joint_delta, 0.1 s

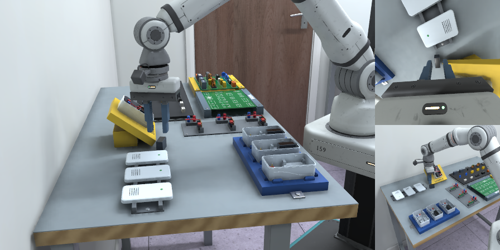R joints 23 36 83 0 62 -59, 618 -237 885, 0 0 -100, 58 -81 0, 28. Torso joints 377. Camera 1133 454 1200, -62 -70 -34, -74 67 -3

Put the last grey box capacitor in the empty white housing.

R499507510500483503500
